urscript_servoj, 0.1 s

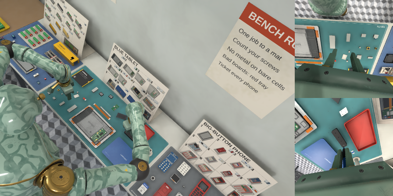R joints 80 34 -79 89 113 -122 -158, 522 -214 73, -5 -16 -99, 95 -30 0, 11. L joints 84 52 -89 122 110 -104 92, 406 210 85, 0 0 -100, 18 98 0, 43. Torso joints 296. Base. Camera 57 -499 1282, 48 27 -84, 68 -72 15
servoj([1.3976, 0.5973, -1.3867, 1.5459, 1.9794, -2.1300, -2.7493]) # right
rq_move(230) # right
servoj([1.4686, 0.9127, -1.5469, 2.1329, 1.9139, -1.8167, 1.6144]) # left
rq_move(155) # left
set_torso([0.296])
set_base([0.000, 0.000, 0.0000])

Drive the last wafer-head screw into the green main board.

servoj([1.4252, 0.6026, -1.4052, 1.6141, 2.0217, -2.1615, -2.7201]) # right
rq_move(255) # right
servoj([1.4687, 0.9134, -1.5470, 2.1346, 1.9136, -1.8167, 1.6154]) # left
set_base([0.000, 0.000, -0.0003])
